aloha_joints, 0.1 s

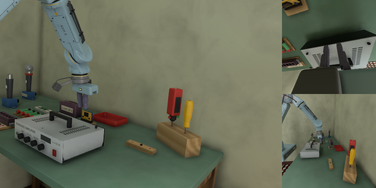R joints 15 31 21 111 -30 39 10, 554 10 131, 14 0 -99, -1 -100 0, 19. Torso joints 479. Base. Camera -45 -663 352, 82 55 -18, 57 -82 10
[0.253, 0.535, 0.367, 1.940, -0.528, 0.682, 0.176, 0.26, 0.479, 0.000, 0.000, 0.000]

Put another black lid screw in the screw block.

[0.144, 0.504, 0.353, 1.982, -0.524, 0.669, 0.285, 0.26, 0.479, 0.000, 0.000, 0.000]
